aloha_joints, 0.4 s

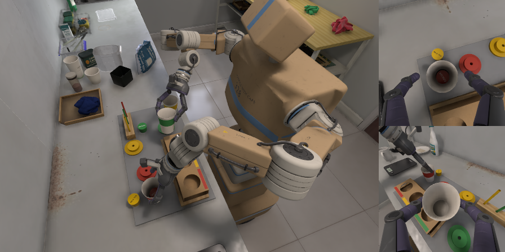R joints 91 27 -60 130 -80 -29 -125, 431 -31 1024, 59 59 -56, 67 -74 -6, 61, tips 0 -40 146, 0 37 146. L joints 122 28 -112 92 -61 2 -129, 552 200 961, 48 -13 -87, -26 -97 0, 92, tips 0 55 146, 0 -54 147. Torso joints 409. Base. Camera 531 510 1614, -21 -60 -77, -94 33 0
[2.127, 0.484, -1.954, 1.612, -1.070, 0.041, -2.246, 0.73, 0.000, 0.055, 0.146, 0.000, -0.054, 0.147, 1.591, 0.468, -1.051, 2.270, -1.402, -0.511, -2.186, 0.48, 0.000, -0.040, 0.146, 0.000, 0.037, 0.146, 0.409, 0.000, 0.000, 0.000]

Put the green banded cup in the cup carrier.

[2.128, 0.484, -1.954, 1.611, -1.070, 0.042, -2.247, 0.73, 0.000, 0.056, 0.146, 0.000, -0.055, 0.147, 1.859, 0.191, -1.389, 2.097, -1.372, -0.420, -1.924, 0.36, 0.000, -0.036, 0.145, 0.000, 0.029, 0.145, 0.409, 0.000, 0.000, 0.000]
